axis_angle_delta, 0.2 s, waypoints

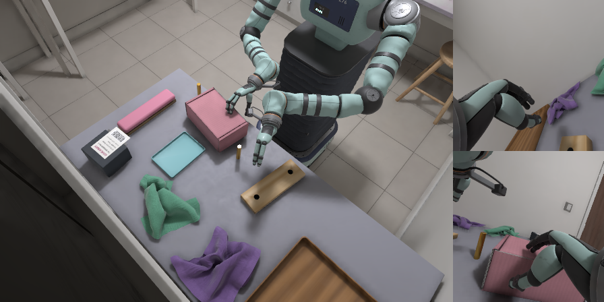R 570 -22 79, 61 32 -72, 78 -41 48, 63, tips 13 2 105, 18 77 106, 3 78 105. L 720 189 163, 59 31 -75, -65 -36 -67, 22, tips 12 -22 105, 18 -57 105, 3 -57 106. Base. Camera 1132 429 988, -38 -34 -86, -70 72 3

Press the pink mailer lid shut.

right position: 0.0 0.0 0.4; rotation: 0.47 0.86 -0.20 0.5; gripper: 5.9; thumb: 0.0 0.2 0.0; index: 0.0 0.0 0.0; middle: 0.0 -0.5 0.0
left position: 0.0 0.0 0.0; rotation: -0.97 0.23 0.06 0.2; gripper: 2.2; thumb: 0.0 0.0 0.0; index: 0.0 0.0 0.0; middle: 0.0 0.0 0.0
base: 0.0 0.0 0.0
